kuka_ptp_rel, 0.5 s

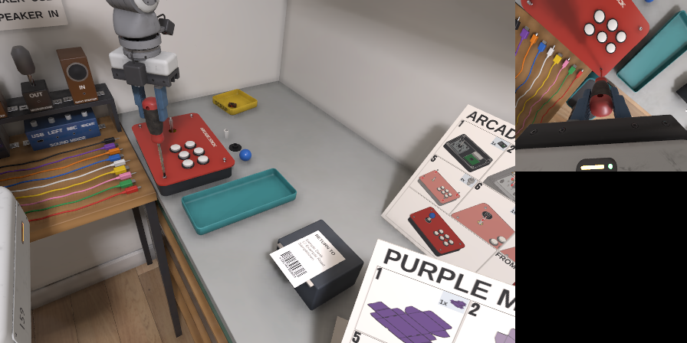R joints -35 20 119 0 40 166, 427 252 223, 1 0 -100, 75 -66 0, 31. Torso joints 570. Base. Camera 319 -346 554, 40 66 -63, 88 -48 6

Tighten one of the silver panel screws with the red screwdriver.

PTP_REL {A1 0.10, A2 -0.84, A3 -0.33, A4 0.25, A5 1.16, A6 -24.52}
GRIP(21.6)
